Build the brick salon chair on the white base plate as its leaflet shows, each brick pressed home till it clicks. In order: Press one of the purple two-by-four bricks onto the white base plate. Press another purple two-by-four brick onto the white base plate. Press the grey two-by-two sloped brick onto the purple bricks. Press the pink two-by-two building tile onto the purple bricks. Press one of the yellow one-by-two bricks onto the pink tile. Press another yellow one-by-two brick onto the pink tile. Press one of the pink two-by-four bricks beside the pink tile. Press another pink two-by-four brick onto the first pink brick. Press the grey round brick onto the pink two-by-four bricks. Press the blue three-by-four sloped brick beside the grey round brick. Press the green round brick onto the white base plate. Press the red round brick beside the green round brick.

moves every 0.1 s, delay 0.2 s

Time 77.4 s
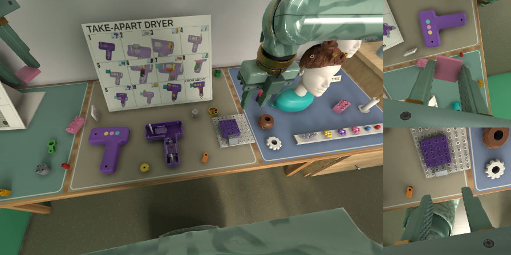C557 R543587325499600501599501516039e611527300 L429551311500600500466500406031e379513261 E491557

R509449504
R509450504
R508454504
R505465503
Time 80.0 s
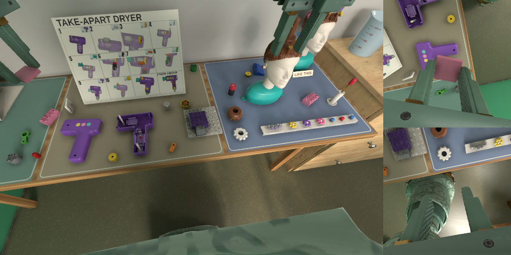C557 R548552328500600500599500517039e612508293 L430552311500600500466500406031e379513261 E491557

hold
L500501500
L506504502500499500500
L513509504500498500500
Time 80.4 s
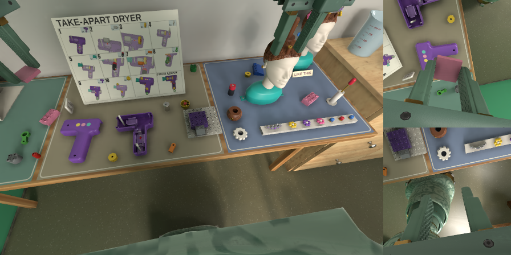C557 R548551328500600500599500516039e611508293 L430552311500600500466500406031e379513261 E491557

L524519508500495500500
L533527512500494500500
L538531515500493500500
L540532515501493500500
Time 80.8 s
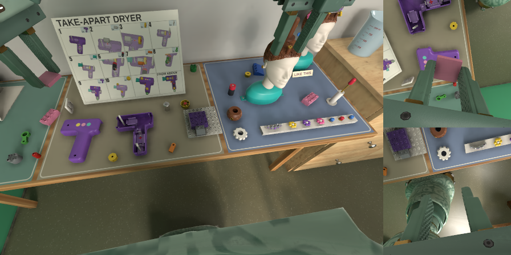C557 R548551328500600500599500516039e611508293 L437558313500600500471499404031e381514266 E491557

L540533515501492500500
L540533515501492499500
L540533515501493499500
L540533515501493499500
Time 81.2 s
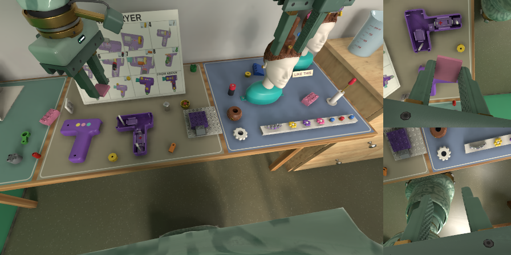C557 R548551328500600500599500516039e611508293 L454571320499600499482499402031e392518279 E491557

L540533515501492500500
L540533515501492500500
L540533515501493499500
L539533515501493499500
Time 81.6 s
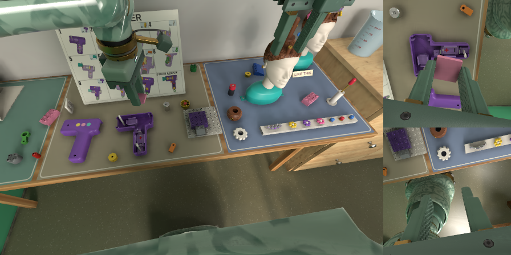C557 R548551328500600500599500516039e611508293 L471586326499600499493499400031e405525290 E491557

L539533515501492500500
L540533515501492500500
L540533515501492500500
L539533515501493499500
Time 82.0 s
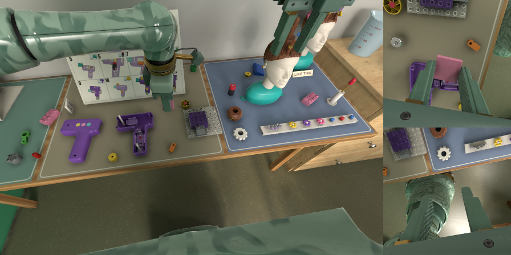C557 R548551328500600500599500516039e611508293 L488600332500600499504499400031e422534298 E491557

L537533514501493499500
L532533512501494500500
L521527508501496500500
L509520504
